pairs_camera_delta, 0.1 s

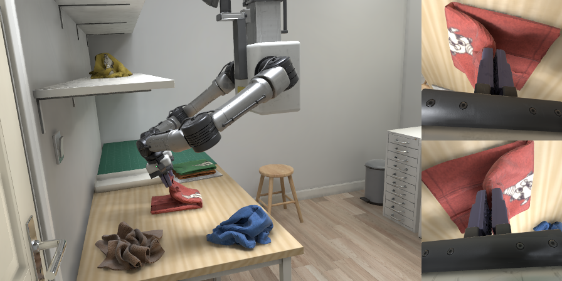R -182 144 1512, 40 88 25, 91 -42 4, 6. L -172 170 1386, 40 89 24, -91 41 -3, 3. Base. Camera 576, -6 -97 -22

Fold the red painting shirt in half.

R: position x=-23 y=+24 z=+2 rotation rx=+0.3 ry=+1.2 rz=-3.3 grip=+1 | L: position x=-25 y=+24 z=+2 rotation rx=+0.8 ry=+0.2 rz=-3.5 grip=-2
